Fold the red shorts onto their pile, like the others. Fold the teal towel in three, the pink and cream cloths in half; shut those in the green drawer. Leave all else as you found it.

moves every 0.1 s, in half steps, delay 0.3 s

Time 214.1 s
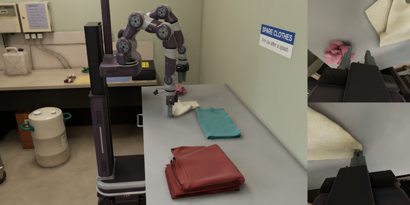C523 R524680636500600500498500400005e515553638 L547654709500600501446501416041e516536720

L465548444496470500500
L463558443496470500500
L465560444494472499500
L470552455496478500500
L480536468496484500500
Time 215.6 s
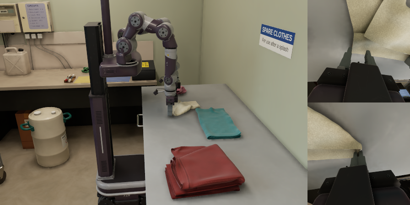C523 R524680636500600500498500400005e515553638 L532676685500600496488496401041e513553701

R498500508 L496518505
R498500508 L496518505
R499500506 L497516505
R497500505 L498510504
L496506503500500500497
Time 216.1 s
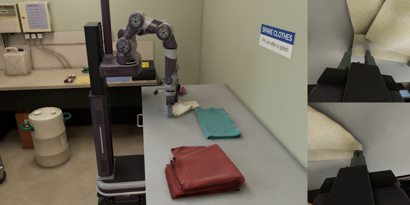C523 R524681637500600500498500400005e515554639 L532681685500600496488496401041e514558700

hold
hold
L496506503
hold
hold
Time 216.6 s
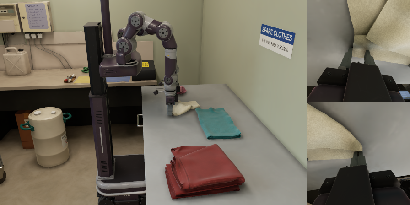C523 R524681638500600500498500400005e515554639 L532682686500600496488496401038e514558700

L496506503500500500503
R499498502
R500498504
hold
hold
hold
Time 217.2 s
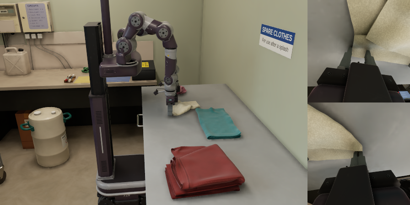C523 R524681638500600500498500400005e516554640 L532682685500600496488496401041e514558700

L496506500499500502492
L496506498
L495506496500500500492
L496506494
L496506494499500502492
R497498501 L496506494
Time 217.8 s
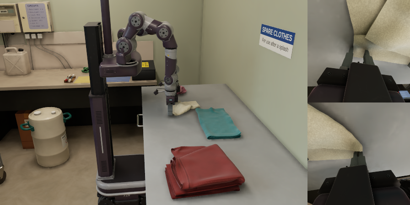C523 R524681638500600500498500400005e516554640 L532682685500600496488496401026e514559700

L495506497500500500492
hold
L496506503500500500496
L496506503
L496506503499500502497
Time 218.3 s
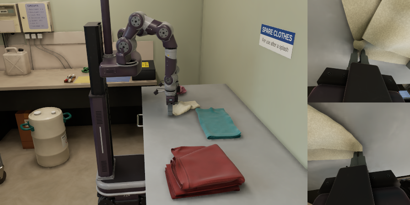C523 R524681638500600500498500400005e516554640 L532682683500600496488496401011e514559699

R499496502 L496504503
R502486501 L499490502
R506472501500502500500 L501474503503498499500
R511454501499504502500 L504452502
R514442498499506502500 L504434500504496500500
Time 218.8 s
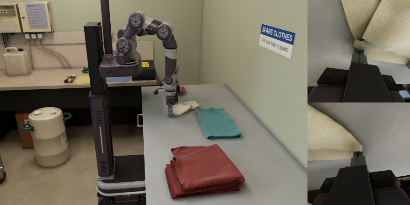C523 R524680638500600500498500400005e516553640 L532682683500600496488496401004e514558700

R514438498499508502500 L504428497506496501500
R512438497499506502500 L502430496506496501500
R508446497501502503500 L499440497
R504456497501500503500 L499450497502496501500
R504460497499498502500 L497456496500496500500
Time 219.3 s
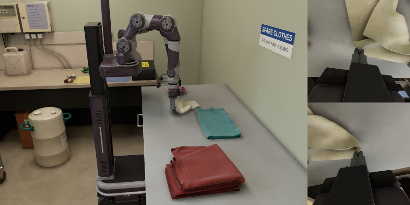C523 R529666637499600500493500400005e522538639 L533667683500600499491499400004e510545701

R504458497499496502500 L498456495500496500500
R501458494499496502500 L496456494500496500500
R500458491498496504500 L496454494500496500500
R502452490498496504500 L495450491500496500500
R503440488499494502500 L494440489502494501500
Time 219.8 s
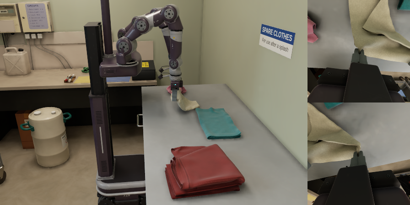C523 R531654636498600501495501400005e521526637 L533654681500600500494500400004e506535703

R502432486501494503500 L493432486502494501500
R501430485501494503500 L493430486500494500500
R499430484500494504500 L491430487500494500500
R496430485502494505500 L489430486500494500500
R493430486502494505500 L484432486500494500500
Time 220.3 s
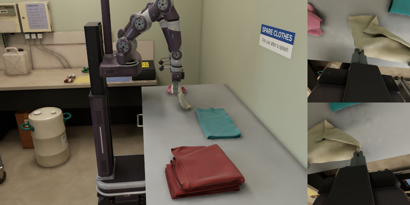C523 R532637632496600501500501400005e511514637 L532637678501600500499500400004e499524705

R489432486502494505500 L479434484502494501500
R488440488502494505500 L480440486
R489454490502496505500 L483454490499496502500
R492470494 L489470495
hold
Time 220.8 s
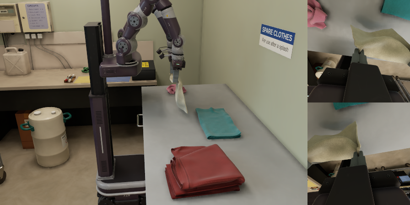C523 R530619627492600503504503400005e497505639 L528619673501600501504501400004e490515708

hold
R499498502500498500500
R499498502
hold
hold
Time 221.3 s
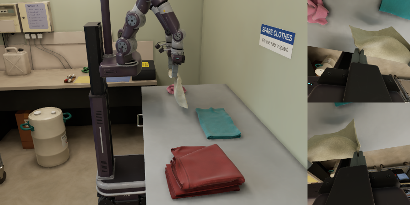C523 R529616626490599503505504400005e495503639 L527616672500600500505500400004e489513709

hold
L497498505
hold
hold
hold
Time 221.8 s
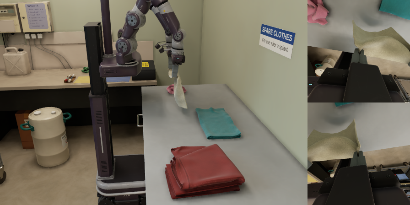C523 R529616626490599503505504400005e495503639 L527616673500600500505500400004e489513709

hold
hold
hold
hold
hold
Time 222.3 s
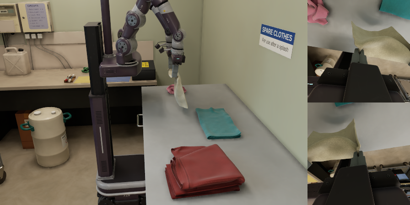C523 R529616626490599503505504400005e495503639 L527616673500600500505500400004e489513710

hold
hold
hold
hold
hold
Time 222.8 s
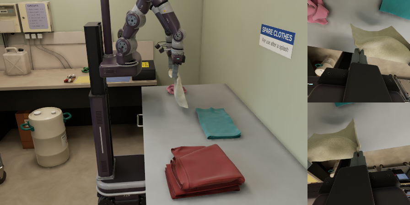C523 R529616626490599503505504400005e495503639 L527616673500600500505500400004e489513710

hold
hold
hold
hold
hold
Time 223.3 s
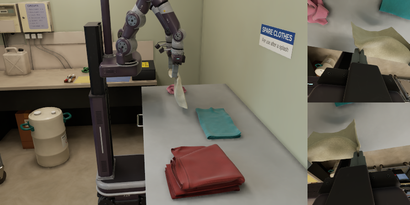C523 R529616626490599503505504400005e495503639 L527616673500600500505500400004e489513710

hold
hold
hold
hold
hold
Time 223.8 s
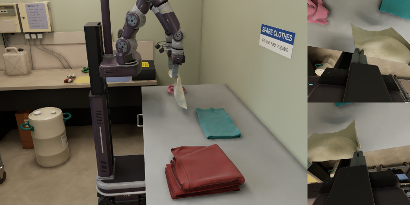C523 R529616626490599503505504400005e495503639 L527616673500600500505500400004e489513710

B494500500
B480500500
B465500500
B453500500
B447500500
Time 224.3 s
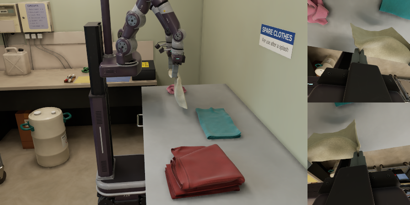C523 R527616626489599503505504400005e491503638 L525616673499600500505500400004e485513709

L495498502501500498500 B445500501
B450500501
B460500500
B474500500
hold
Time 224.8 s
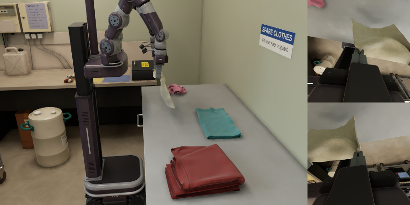C523 R498615624490599503506504400005e465503636 L495615670501600500505500400004e458513707

hold
hold
hold
hold
hold
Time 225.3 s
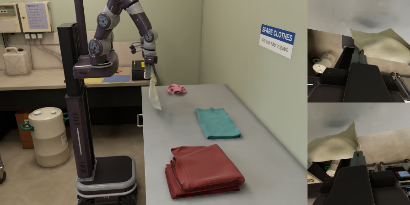C523 R493616623490599503506504400005e458503635 L490616669500600500505500400004e452513706

hold
hold
hold
hold
hold
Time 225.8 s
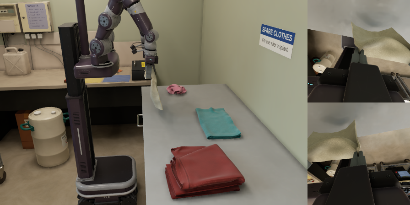C523 R492615623490599503506504400005e458503635 L489615669500600500505500400004e452513706

hold
hold
hold
hold
hold
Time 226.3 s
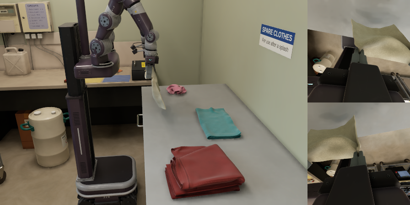C523 R493616623490599503506504400005e458503635 L490616669500600500505500400004e452513706

hold
hold
hold
hold
hold
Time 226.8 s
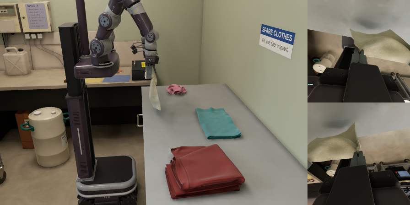C523 R493616623490599503506504400005e458503635 L490616669500600500505500400004e452513706

hold
hold
hold
hold
hold
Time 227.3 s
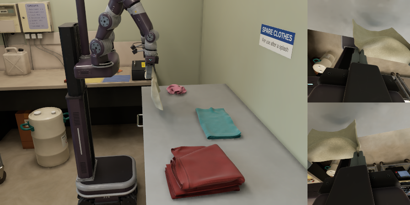C523 R493616623490599503506504400005e458503635 L490616669500600500505500400004e452513706

hold
hold
hold
hold
hold
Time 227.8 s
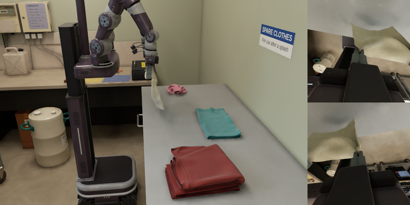C523 R493616623490599503506504400005e458503635 L490616669500600500505500400004e452513706

hold
hold
hold
hold
hold
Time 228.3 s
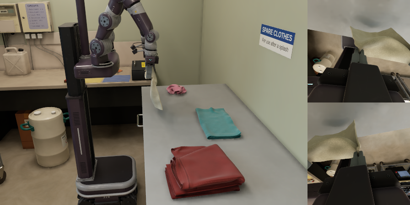C523 R493616623490599503506504400005e458503635 L490616669500600500505500400004e452513706

hold
hold
hold
hold
hold
